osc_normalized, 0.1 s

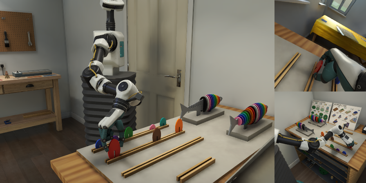R 294 -784 70, 17 -15 -97, -59 -80 2, 29, tips 15 16 124, 15 77 125, 6 44 71, -10 40 63, -21 39 57. Base. Camera 565 -1468 439, -25 94 -22, 97 25 -1

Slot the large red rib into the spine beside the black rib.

[0.002, -0.001, 0.015, 0.000, 0.000, 0.000, 0.70, 0.000, 0.000, 0.000, 0.000, 0.000, 0.000, 0.000, 0.000, 0.000, 0.000, 0.000, 0.000, 0.000, 0.000, -0.009, 0.000, 0.000, 0.000]
